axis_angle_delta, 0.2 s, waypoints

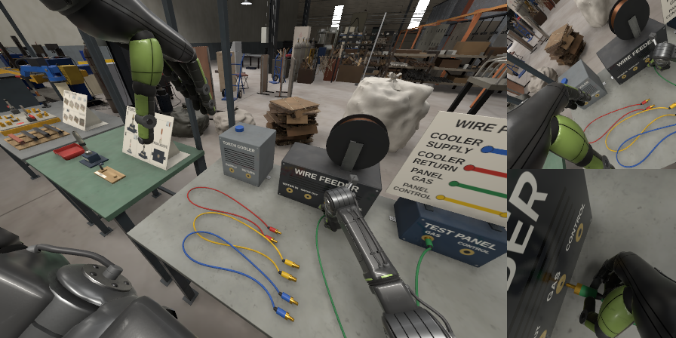R 616 -6 40, 48 52 -71, 1 -81 -59, 3, tips 18 34 106, 18 59 108, 6 45 63, -10 43 56, -22 42 51. L 263 249 506, 0 0 -100, -100 0 0, 96, tips 15 12 123, 21 -106 124, 4 -106 125, -13 -107 122, -28 -104 102. Base. Camera 98 43 598, 70 37 -61, 47 -88 0

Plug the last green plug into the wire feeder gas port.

right position: 0.5 0.1 0.3; rotation: -0.02 -0.01 1.00 0.8; gripper: 0.0; thumb: 0.1 0.6 -0.3; index: 0.1 -0.7 -0.4; middle: 0.0 0.0 0.0; ring: 0.0 0.0 0.0; little: 0.1 -0.1 0.1
left position: 0.0 0.0 0.0; rotation: 0.15 -0.99 0.03 0.1
base: 0.0 0.0 0.0
